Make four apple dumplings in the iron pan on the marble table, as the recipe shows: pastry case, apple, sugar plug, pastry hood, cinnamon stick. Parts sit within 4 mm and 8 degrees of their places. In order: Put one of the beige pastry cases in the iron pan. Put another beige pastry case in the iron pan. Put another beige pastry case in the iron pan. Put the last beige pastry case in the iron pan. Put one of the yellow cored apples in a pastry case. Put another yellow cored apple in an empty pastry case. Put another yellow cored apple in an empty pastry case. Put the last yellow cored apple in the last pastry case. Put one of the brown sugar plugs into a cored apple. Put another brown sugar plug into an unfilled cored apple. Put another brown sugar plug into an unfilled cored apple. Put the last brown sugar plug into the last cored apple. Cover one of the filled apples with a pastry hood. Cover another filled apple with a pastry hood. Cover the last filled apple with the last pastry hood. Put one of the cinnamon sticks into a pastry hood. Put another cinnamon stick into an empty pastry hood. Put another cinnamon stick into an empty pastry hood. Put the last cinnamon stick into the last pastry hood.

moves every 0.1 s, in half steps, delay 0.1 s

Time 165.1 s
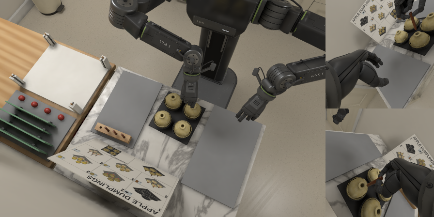C568 R519718343499600500490500401000t514529590i516546592m505537554r492535548l482534544e457655404 L568715328500600500571500570040t512487605i520435606m505435606r492466556l482467550e657671366

hold
R499502503
hold
hold
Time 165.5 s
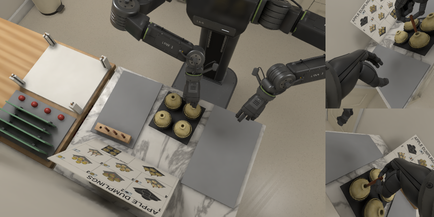C568 R521719344500600500490500401000t514529590i516546592m505537554r492535548l482534544e458655403 L568715328500600500571500570040t512487605i520435606m505435606r492466556l482467550e657671366

hold
hold
hold
R497500502
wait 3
R500500507493500497500e499496503
R500504512488500496500e494498506
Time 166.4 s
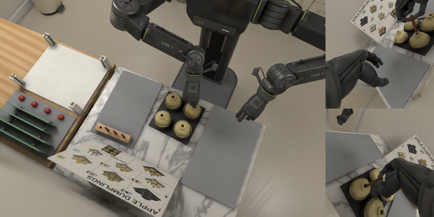C568 R520720344500600500490500400000t514529590i516546592m505537554r492535548l482534544e458655403 L568715328500600500571500570040t512487605i520435606m505435606r492466556l482467550e657671366

R500508512e495504503
R500516507
R499526503
R499538503
